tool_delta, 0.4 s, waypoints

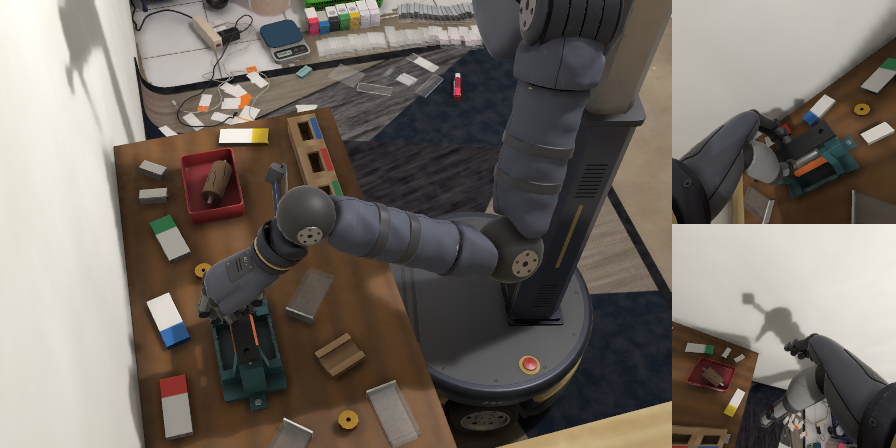R -193 626 985, 0 100 0, -100 0 -1, 96, tips 15 -12 123, 21 106 124, 4 106 125, -13 107 122, -28 104 102. L -145 908 563, 0 100 0, 97 0 26, 23, tips 15 -28 124, 24 -66 125, 6 -66 125, -10 -43 56, -22 -42 51. Camera 1029, 0 79 62, 100 1 0

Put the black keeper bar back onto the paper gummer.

R500500500 L500501504500500500485t502480494i499510497m499510496r500500500l500500500
